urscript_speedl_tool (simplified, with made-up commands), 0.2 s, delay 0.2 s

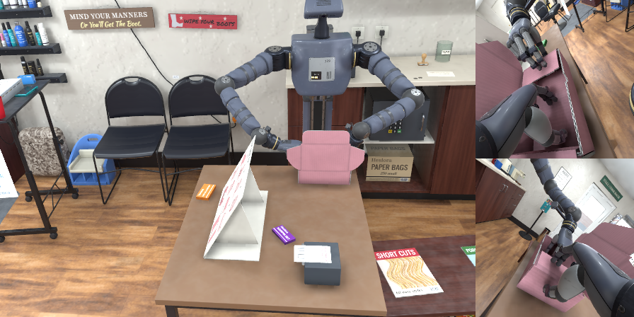R 222 961 1639, 46 89 -6, 88 -46 -12, 48, tips 15 16 125, 24 78 125, 6 78 125, -10 40 66, -21 39 60. L 354 1012 1612, 0 100 0, 99 0 12, 61, tips 15 -9 124, 23 -85 125, 6 -85 124, -10 -40 64, -22 -40 59. Base. Camera 1828, -3 49 87, 100 6 0

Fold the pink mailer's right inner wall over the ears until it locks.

right: speedl(in_tool([-0.001, -0.001, -0.001, 0.00, 0.00, 0.00]), a=5)
right: rq_move(128)
right: set_thumb([0.000, 0.000, 0.000])
right: set_index([0.000, 0.000, 0.000])
right: set_middle([0.000, 0.000, 0.000])
right: set_ring([0.000, 0.000, 0.000])
right: set_little([0.000, 0.000, 0.000])
left: speedl(in_tool([0.000, 0.000, 0.000, 0.00, 0.00, 0.00]), a=5)
left: rq_move(86)
left: set_thumb([0.000, 0.000, 0.000])
left: set_index([0.000, 0.000, 0.000])
left: set_middle([0.000, 0.000, 0.000])
left: set_ring([0.000, 0.000, 0.000])
left: set_little([0.000, 0.000, 0.000])
set_base([0.000, 0.000, 0.00])
